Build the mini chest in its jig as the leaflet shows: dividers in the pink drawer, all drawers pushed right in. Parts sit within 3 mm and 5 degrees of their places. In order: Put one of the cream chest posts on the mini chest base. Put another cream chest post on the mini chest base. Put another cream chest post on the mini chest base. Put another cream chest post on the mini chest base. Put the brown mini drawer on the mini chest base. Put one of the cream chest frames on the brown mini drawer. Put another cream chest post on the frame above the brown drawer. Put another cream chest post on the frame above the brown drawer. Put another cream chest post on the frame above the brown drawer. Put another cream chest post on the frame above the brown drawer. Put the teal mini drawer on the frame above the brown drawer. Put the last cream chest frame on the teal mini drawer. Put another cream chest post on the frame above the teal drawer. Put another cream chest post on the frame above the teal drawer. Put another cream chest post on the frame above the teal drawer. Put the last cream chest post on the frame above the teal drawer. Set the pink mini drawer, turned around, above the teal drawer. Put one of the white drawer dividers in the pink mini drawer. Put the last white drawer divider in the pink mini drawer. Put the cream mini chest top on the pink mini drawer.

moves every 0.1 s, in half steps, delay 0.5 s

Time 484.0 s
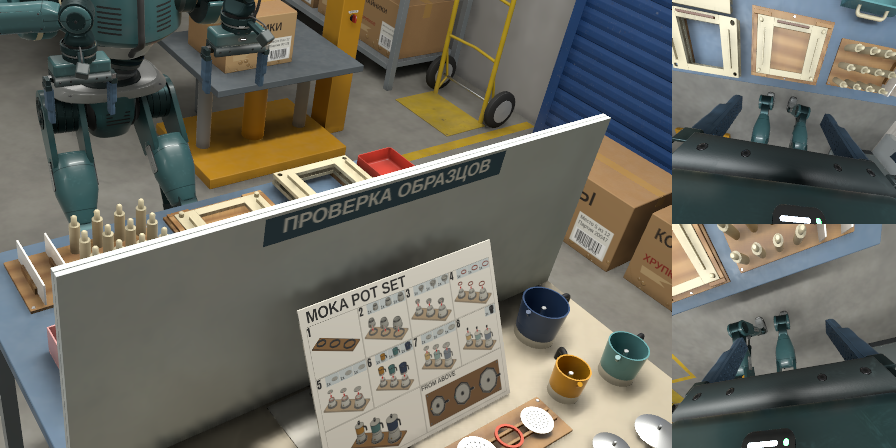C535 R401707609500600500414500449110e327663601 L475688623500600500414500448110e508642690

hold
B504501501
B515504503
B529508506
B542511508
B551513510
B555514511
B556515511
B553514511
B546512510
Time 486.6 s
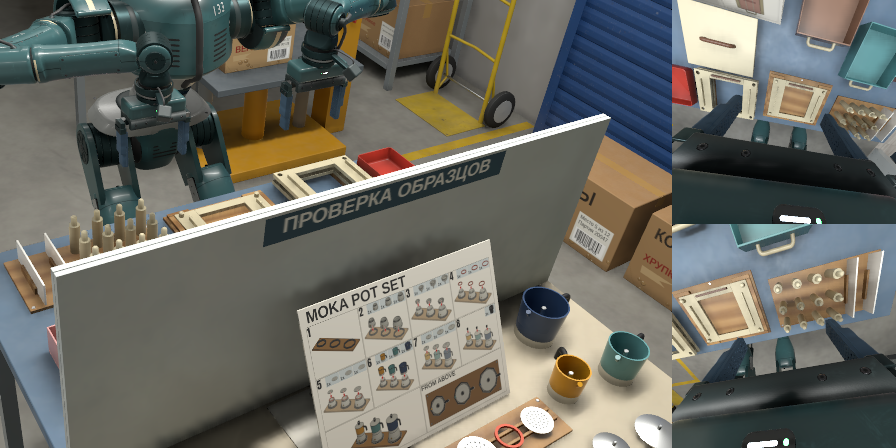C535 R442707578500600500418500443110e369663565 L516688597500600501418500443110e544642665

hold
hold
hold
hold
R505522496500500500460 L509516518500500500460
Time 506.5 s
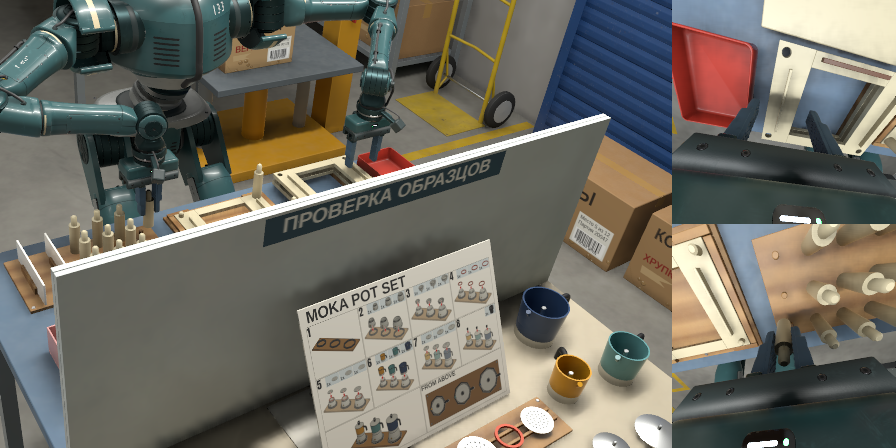C535 R440749590499600500418499443021e369684565 L553748665500600500418500442066e556674738

R565500476
R533500486
R511500495
hold
hold
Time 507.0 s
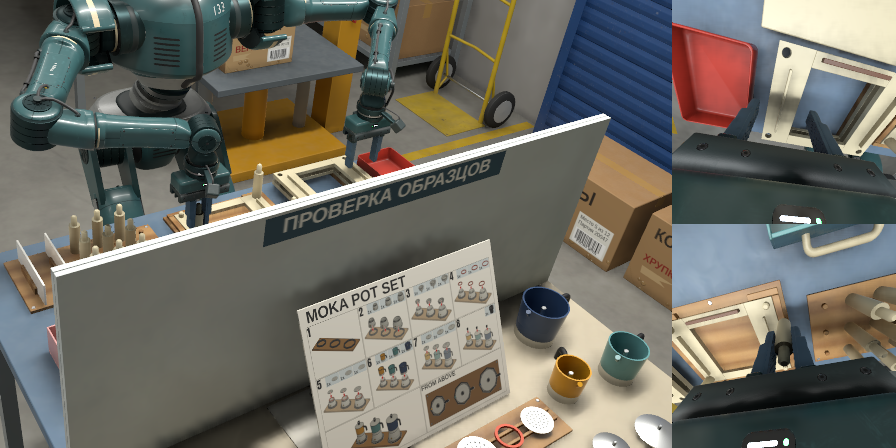C535 R467747581499600500417499444021e394685562 L553748665500600500418500442066e556674738

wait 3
R500508500500498500500
R500516500500496500500
R502522501
R502524501
R500524500
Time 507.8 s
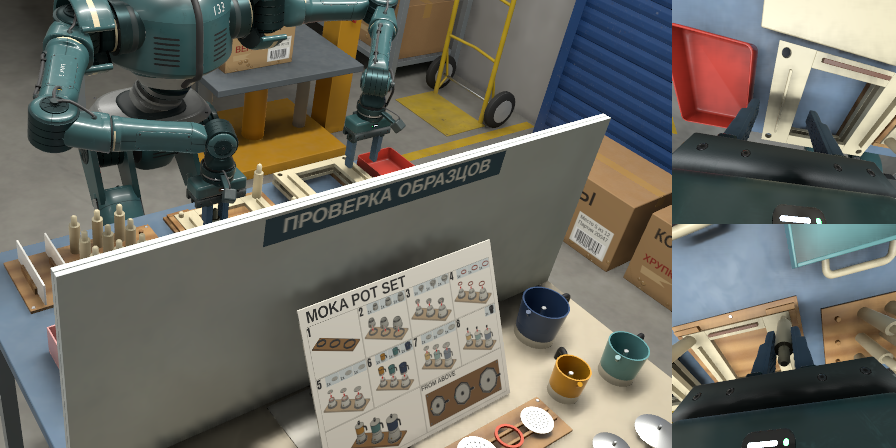C535 R474747578500600500417500444021e401685562 L553748665500600500418500442066e556674738

R500522500
R500514500
hold
hold
R500506500501500498515
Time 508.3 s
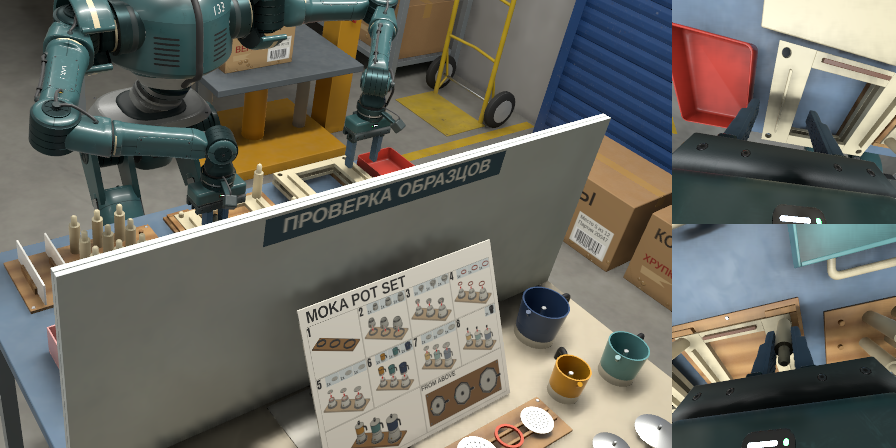C535 R474752579500600500418500443021e401687563 L553748665500600500418500442066e556674738

hold
R498506499500500500500
hold
R500488500
R500466500
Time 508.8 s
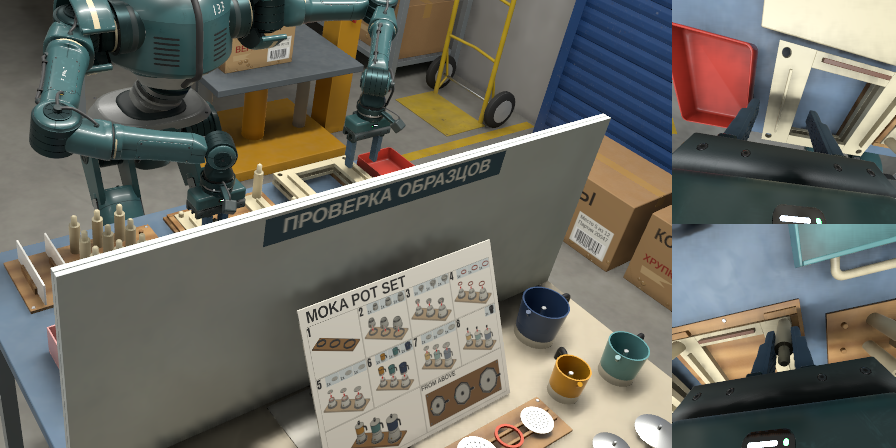C535 R474754579500600500418500443021e401688563 L553748665500600500418500442066e556674738

R498444499
R493426495e490458493
R475434488500500500497
R448460477500500500497
R426486466 L500498500
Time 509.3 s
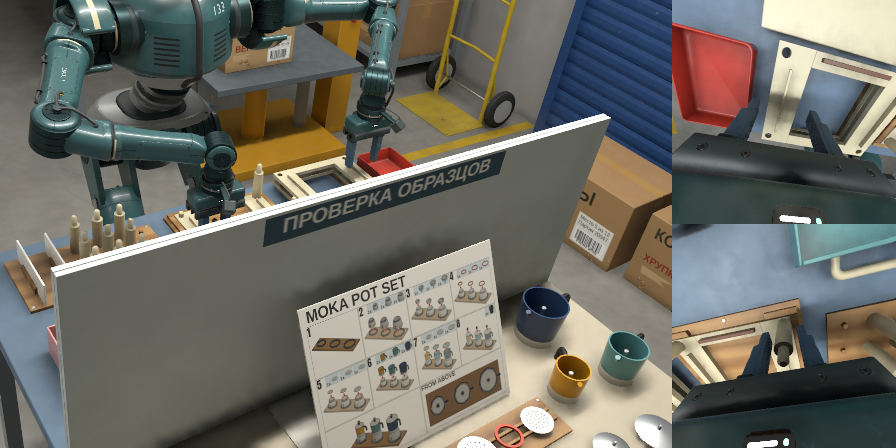C535 R474753579500600500418500443036e401688563 L553748665500600500418500442066e556675738

R417498463
R412504462
R412504462501500503500
R422504466
R438504474
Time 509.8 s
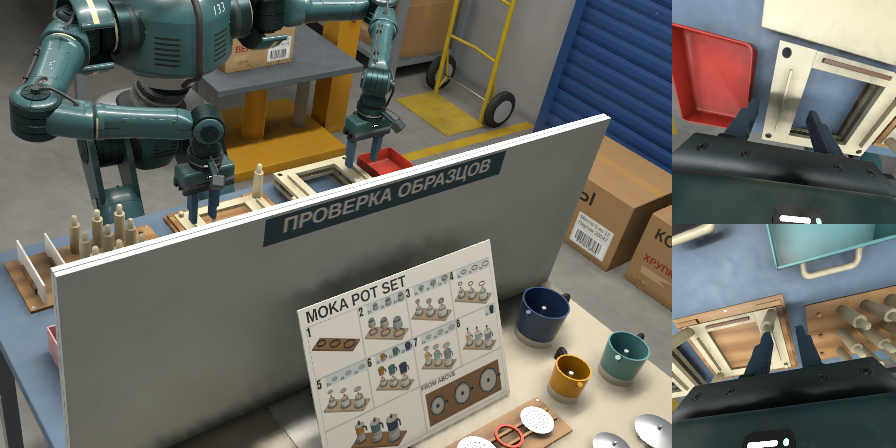C535 R466739575501600500418501443033e394680561 L553748665500600500418500442066e556675738

R461502483
R484500492
R497500498
hold
hold
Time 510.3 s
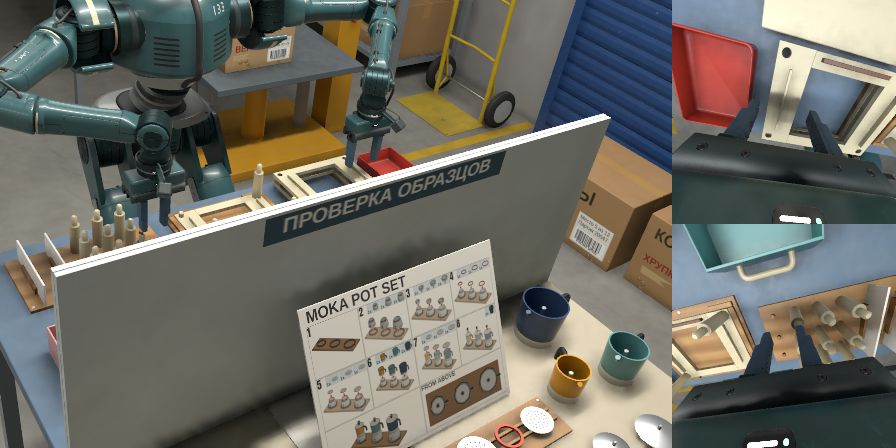C535 R443739565500600501418500443033e370679564 L553748665500600500418500442066e556675738

hold
R500520500498500499500
R500542500
R499560502
R500566500
R500556500e506512499
R500538500
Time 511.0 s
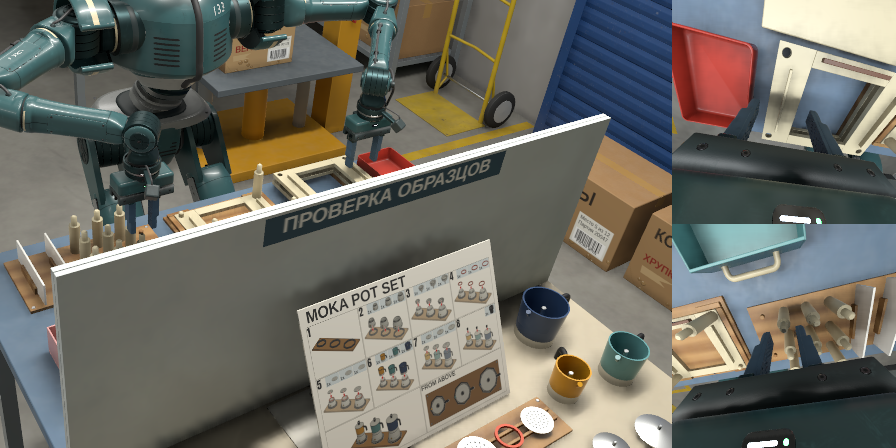C535 R439739563499600500418500443033e365679566 L553748665500600500418500442066e556675738

R501518498
R500506500
hold
R500500500500500500480
R500500500
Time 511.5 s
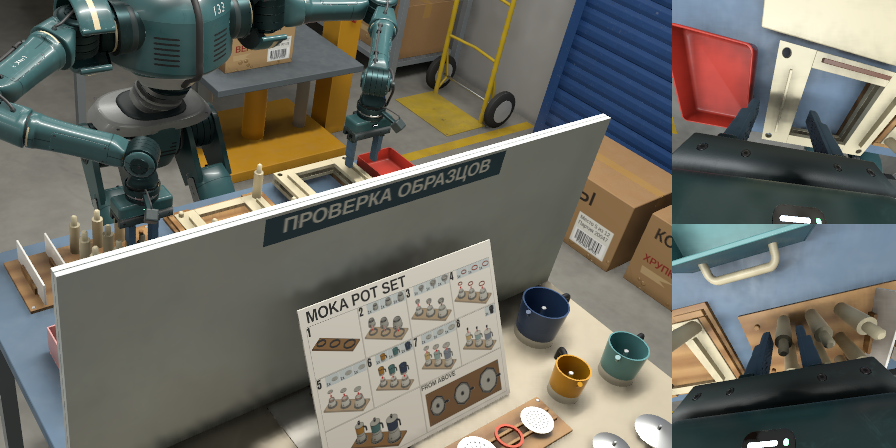C535 R439754563500600500418500443033e366684566 L553748665500600500418500442066e556675738

hold
hold
R500496500
R501478503
R502458508
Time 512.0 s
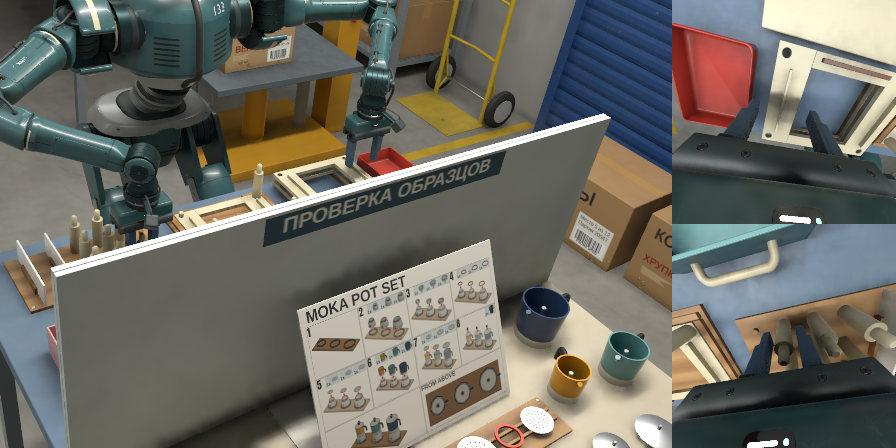C535 R439756563500600500418500443030e366684566 L553748665500600500418500442066e556675738

R510454531
R518462558
R524476579
R527490591
R530500595
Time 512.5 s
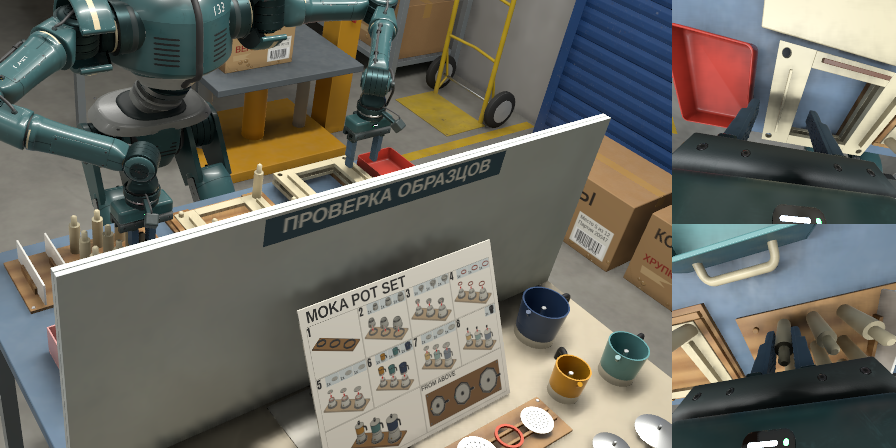C535 R439755563500600500418500443021e366684566 L553748665500600500418500442066e556675738

R530504595
R530506595
R526506593
R523504576
R518502556e554504498
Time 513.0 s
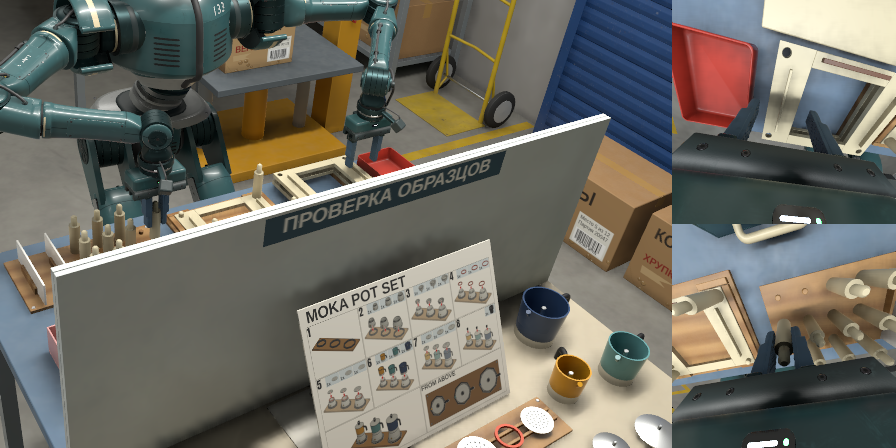C535 R444746580500600499418500443021e372683564 L553748665500600500418500442066e556675738

R509502530e527502499
Re507502500
hold
hold
hold
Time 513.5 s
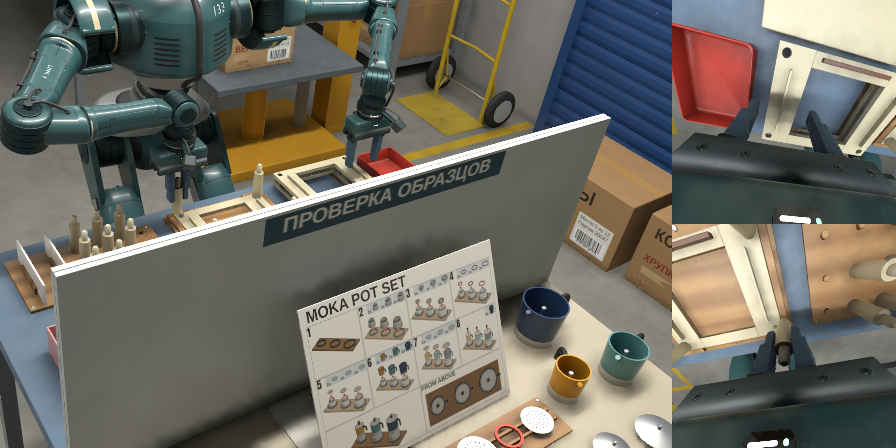C535 R451747603500600499418499443021e390688562 L553748665500600500418500442066e556675738

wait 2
R501506498
R503512499
R502518501
R500522500
R500524500
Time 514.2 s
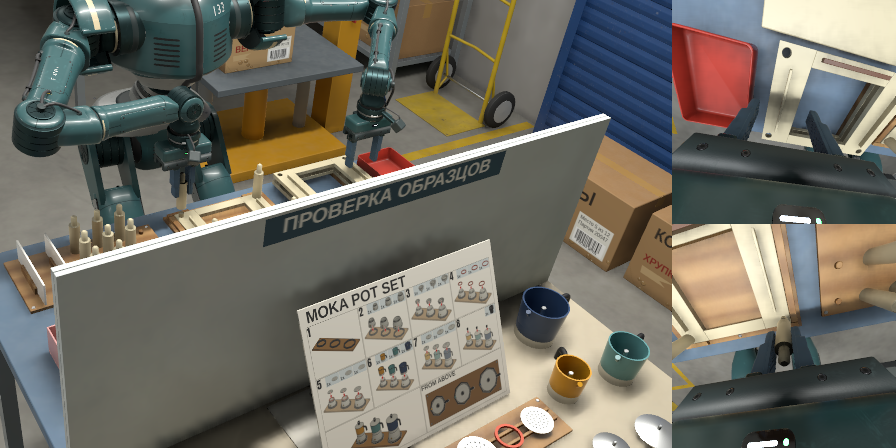C535 R453748608500600500418500443021e394688562 L553748665500600500418500442066e556675738

R500524500
R500516500
hold
hold
hold
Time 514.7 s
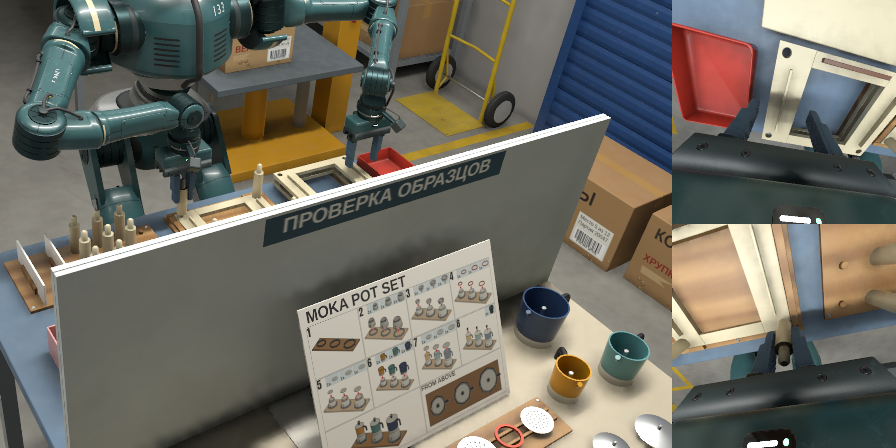C535 R453751608500600500418500443021e394690563 L553748665500600500418500442066e556675738

R500504500501502498515
hold
R500502500500500500500
hold
R500484500
R500460500
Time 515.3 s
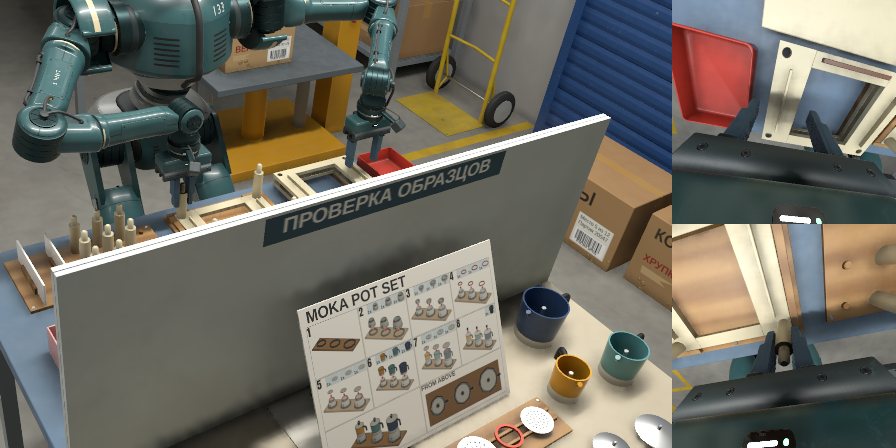C535 R453754608500600499418500443021e394692563 L553748665500600500418500442066e556675738

R502434497500500500482
R506416492
R519426472498500499500
R539458442495498497500
R555486419493498495500
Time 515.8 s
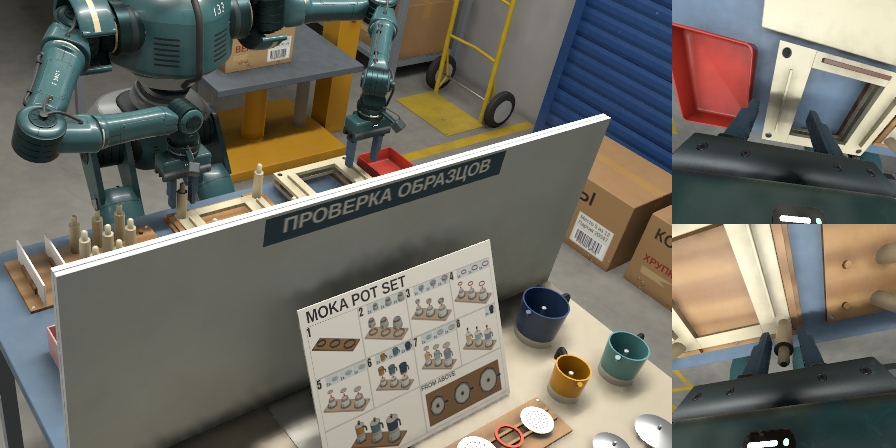C535 R453753608500600500418500443036e394691563 L553748665500600500418500442066e556675738

R564496410493498495500
R566498407492498494500
R565500404492498494500
R564504406492500494500
R566508407492500494500
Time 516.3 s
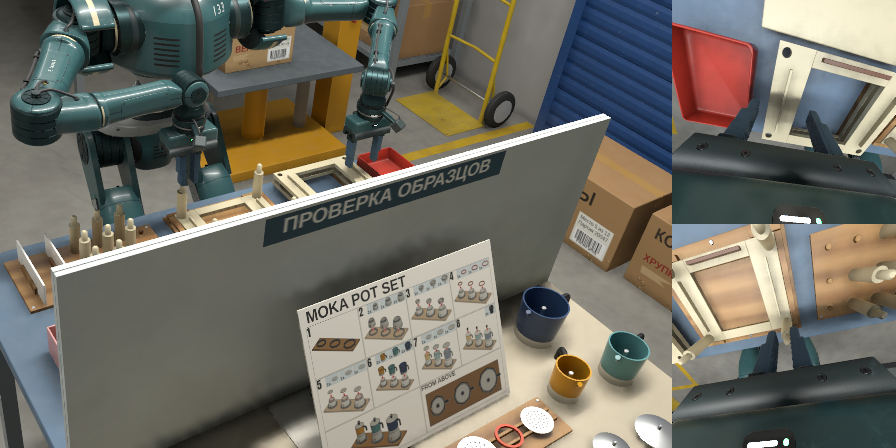C535 R458736602502600498418501443018e394682561 L553748665500600500418500442066e556675738

R566514407492498494500
R565518409490498493500
R563522407490498493500
R565522409492498494500
R566522407492498494500
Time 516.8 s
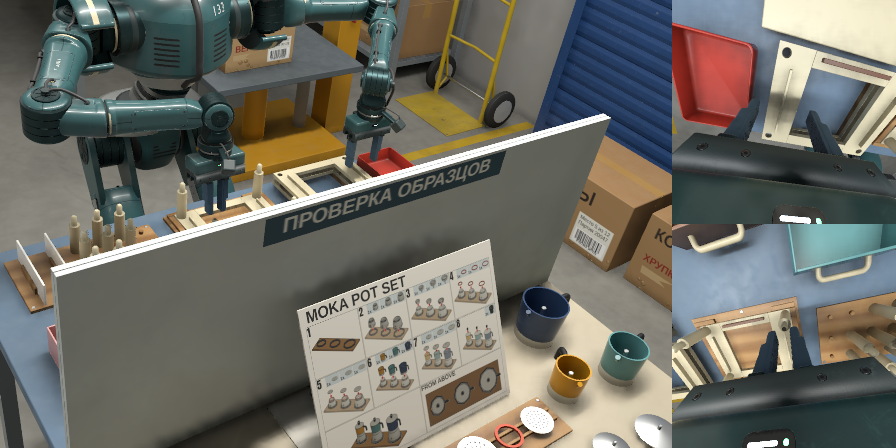C535 R474735579506600493419501442018e399681562 L553748665500600500418500442066e556675738

R566520407490498493500
R559518417490498493500
R547516435
R531512458494500498500
R515506481
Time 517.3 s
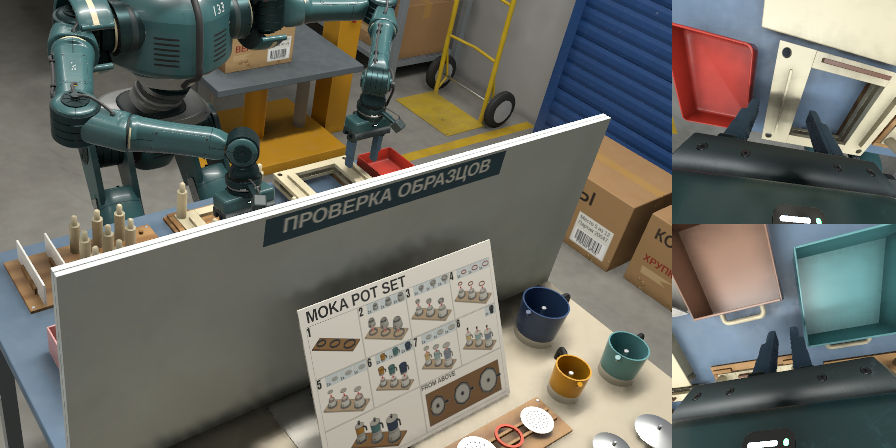C535 R493740551511598485420500441018e412682564 L553748665500600500418500442066e556675738

hold
hold
hold
hold
R497516501501502498500
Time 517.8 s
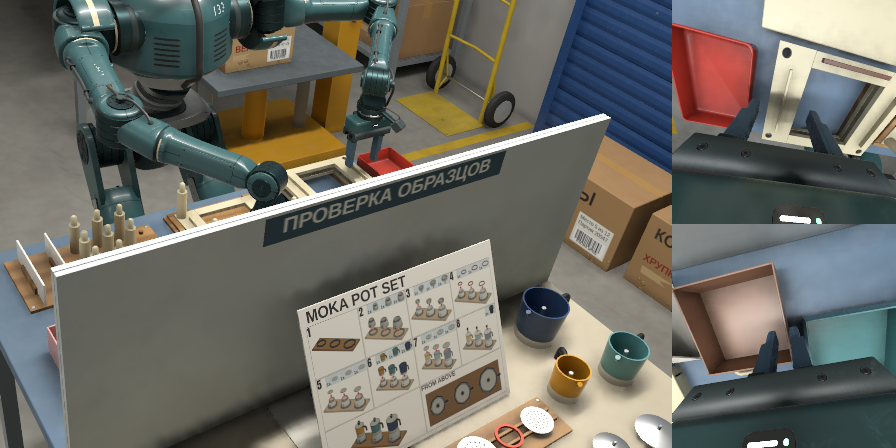C535 R507744532515597480420500440018e429684571 L553748665500600500418500442066e556675738

R496534499
R496548499
R497554501
R500546500
R502532501
